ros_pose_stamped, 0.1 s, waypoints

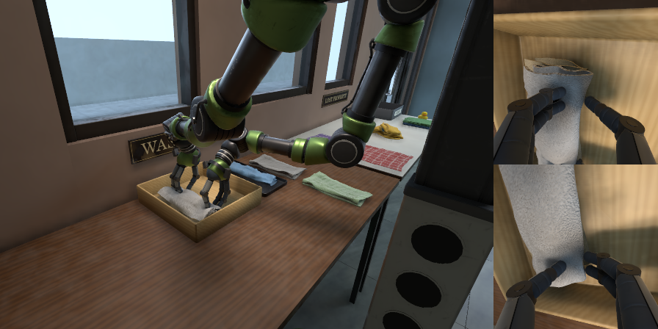R 478 7 47, -1 26 -97, -3 -97 -26, 26, tips 0 -23 146, 12 20 147, -12 21 147. L 636 4 46, 0 26 -96, -3 -96 -26, 27, tips 0 22 146, 12 -23 147, -12 -22 147. Base. Camera -100 554 546, 57 -71 -41, -77 -64 4
right_pose: {position: {x: 0.4777, y: 0.0072, z: 0.0475}, orientation: {x: -0.992, y: 0.015, z: 0.005, w: 0.129}}
right_gripper: {position: 0.0260}
right_thumb: {thumb_x: 0.0000, thumb_y: -0.0225, thumb_z: 0.1456}
right_index: {index_x: 0.0115, index_y: 0.0198, index_z: 0.1469}
right_middle: {middle_x: -0.0115, middle_y: 0.0213, middle_z: 0.1468}
left_pose: {position: {x: 0.6362, y: 0.0040, z: 0.0456}, orientation: {x: -0.991, y: 0.017, z: 0.004, w: 0.133}}
left_gripper: {position: 0.0273}
left_thumb: {thumb_x: 0.0000, thumb_y: 0.0219, thumb_z: 0.1456}
left_index: {index_x: 0.0115, index_y: -0.0225, index_z: 0.1468}
left_middle: {middle_x: -0.0115, middle_y: -0.0224, middle_z: 0.1466}
base: {forward: 0.0000, left: 0.0000, turn_left: 0.000}

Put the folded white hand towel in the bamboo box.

right_pose: {position: {x: 0.4776, y: 0.0088, z: 0.0462}, orientation: {x: -0.992, y: 0.015, z: 0.002, w: 0.126}}
right_gripper: {position: 0.0135}
right_thumb: {thumb_x: 0.0000, thumb_y: -0.0154, thumb_z: 0.1457}
right_index: {index_x: 0.0115, index_y: 0.0120, index_z: 0.1469}
right_middle: {middle_x: -0.0115, middle_y: 0.0149, middle_z: 0.1468}
left_pose: {position: {x: 0.6367, y: 0.0054, z: 0.0450}, orientation: {x: -0.992, y: 0.015, z: 0.002, w: 0.126}}
left_gripper: {position: 0.0157}
left_thumb: {thumb_x: 0.0000, thumb_y: 0.0154, thumb_z: 0.1456}
left_index: {index_x: 0.0115, index_y: -0.0155, index_z: 0.1469}
left_middle: {middle_x: -0.0115, middle_y: -0.0163, middle_z: 0.1467}
base: {forward: 0.0000, left: 0.0003, turn_left: 0.000}
